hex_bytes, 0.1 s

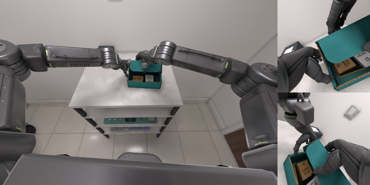R 11 363 450, -19 96 20, -46 -27 84, 54, tips 13 6 105, 18 74 105, 4 71 105, -10 71 102, -23 73 91. L -66 427 460, 30 96 -2, 1 -2 -100, 57, tips 14 -5 104, 19 -75 105, 3 -74 105, -11 -75 102, -23 -77 91. Base. Camera 1353, 0 81 59, 100 0 0

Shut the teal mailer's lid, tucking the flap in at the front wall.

8027F78108008008008577FF82D8007FE7E77FE8007F48008007E68008007E6800800800800800800800500800800800800800800800800800800800800800800800800800800
